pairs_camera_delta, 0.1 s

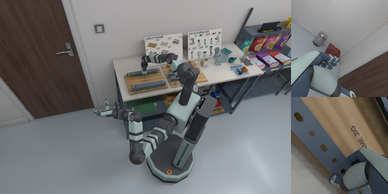R -23 -256 1783, -28 -2 96, 15 99 7, 6, tips 11 27 104, 15 44 104, 3 46 104, -10 43 101. L -287 52 1109, -57 -62 54, 78 -61 11, 81, tips 13 10 103, 18 -89 104, 3 -89 105, -11 -90 102. Base. Camera 2081, 4 -64 -77

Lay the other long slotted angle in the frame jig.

R: position x=+0 y=+0 z=-1 rotation rx=-0.4 ry=+0.3 rz=-0.3 grip=-6 thumb thumb_x=+0 thumb_y=-1 thumb_z=+0 index index_x=+0 index_y=-1 index_z=+0 middle middle_x=+0 middle_y=-1 middle_z=+0 ring ring_x=+0 ring_y=-1 ring_z=+0 | L: position x=+0 y=+0 z=+0 rotation rx=+0.1 ry=+0.0 rz=+0.0 | base forward=+0 left=+0 turn_left=+0.0
